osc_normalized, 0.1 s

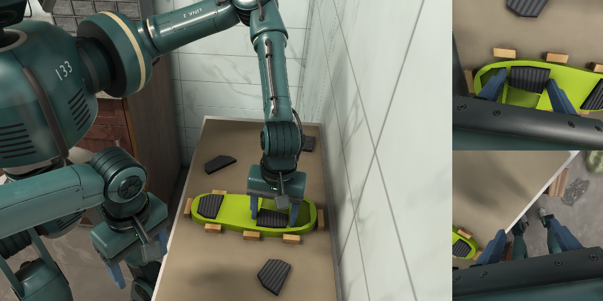R 388 -23 122, 0 1 -100, -3 -100 -1, 77. L 462 262 50, 1 0 -100, -89 -46 -1, 70. Base. Camera 745 -205 683, -51 57 -64, 75 66 -1

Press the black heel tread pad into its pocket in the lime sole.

[0.000, 0.000, 0.000, 0.000, 0.000, 0.000, -0.40, -0.003, -0.001, 0.014, 0.000, 0.000, 0.000, -0.28, 0.000, 0.000, 0.000]
